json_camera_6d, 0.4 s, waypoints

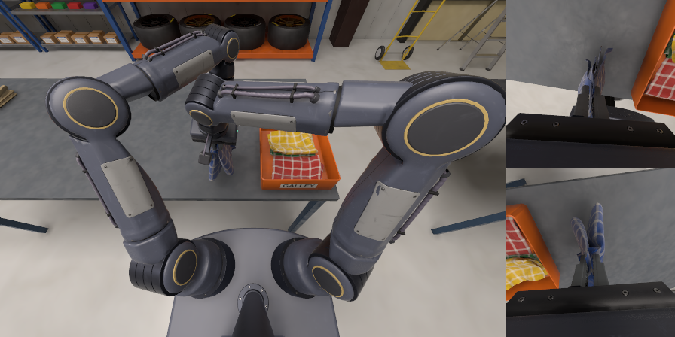R -110 -70 523, -13 24 96, -99 -8 -11, 7. L -108 -157 577, -14 67 73, 99 8 11, 5. Base. Head 0 58. Camera 1451, 0 -53 -85
{"right": {"position": [-0.110, -0.070, 0.523], "rotation": [-0.051, 0.967, -0.249, -0.990, -0.081, -0.114], "gripper": 0.007}, "left": {"position": [-0.108, -0.157, 0.577], "rotation": [-0.014, -0.742, 0.671, 0.990, 0.082, 0.111], "gripper": 0.005}, "base": [0.000, 0.000, 0.000], "head": [-0.001, 1.012]}

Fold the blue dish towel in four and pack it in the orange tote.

{"right": {"position": [-0.109, -0.069, 0.522], "rotation": [-0.050, 0.967, -0.250, -0.990, -0.080, -0.113], "gripper": 0.007}, "left": {"position": [-0.108, -0.157, 0.577], "rotation": [-0.014, -0.742, 0.670, 0.991, 0.081, 0.110], "gripper": 0.007}, "base": [-0.008, -0.061, 0.000], "head": [0.000, 1.011]}
